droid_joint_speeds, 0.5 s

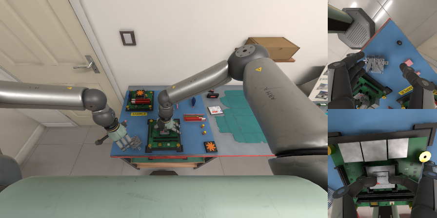R joints 96 5 -126 103 -54 -1 -86, 426 -6 34, 0 1 -100, 2 -100 -1, 22, tips 0 -20 122, 23 95 136, 0 19 124, -23 96 135. L joints 98 52 -118 135 -70 -10 31, 342 224 100, -3 -2 -100, 75 66 -4, 82, tips 0 51 145, 23 -49 147, 0 -49 147, -23 -49 147. Torso joints 772. Base. Head 0 54. Camera 124 1 689, 59 0 -81, 0 -100 0

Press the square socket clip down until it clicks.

[0.11, 0.04, 0.07, 0.12, -0.07, 0.05, 0.06, 0.61, 0.000, -0.047, 0.018, 0.000, 0.023, -0.020, 0.000, 0.060, 0.027, 0.000, 0.021, -0.017, 0.00, 0.00, 0.00, 0.02, 0.00, -0.01, 0.02, 0.35, 0.000, 0.000, 0.000, 0.000, 0.000, 0.000, 0.000, 0.000, 0.000, 0.000, 0.000, 0.000, 0.001, 0.000, 0.000, 0.000, 0.00, 0.00]
